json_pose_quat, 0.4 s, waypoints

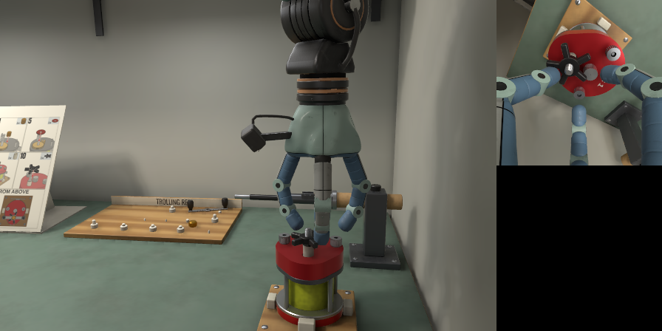R 440 -218 133, 0 0 -100, 94 34 0, 50, tips 0 -31 146, 29 17 147, -30 17 146. Base. Camera -31 -373 309, 86 47 -20, 47 -88 -3
{"arm": {"position": [0.440, -0.218, 0.133], "rotation": [0.001, 0.575, 0.818, 0.002], "gripper": 0.050, "thumb": [0.000, -0.031, 0.146], "index": [0.029, 0.017, 0.147], "middle": [-0.030, 0.017, 0.146]}, "base": [0.000, 0.000, 0.000]}

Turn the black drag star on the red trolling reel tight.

{"arm": {"position": [0.430, -0.188, 0.133], "rotation": [0.000, 0.575, 0.818, 0.001], "gripper": 0.052, "thumb": [0.000, -0.035, 0.147], "index": [0.029, 0.016, 0.147], "middle": [-0.029, 0.017, 0.147]}}
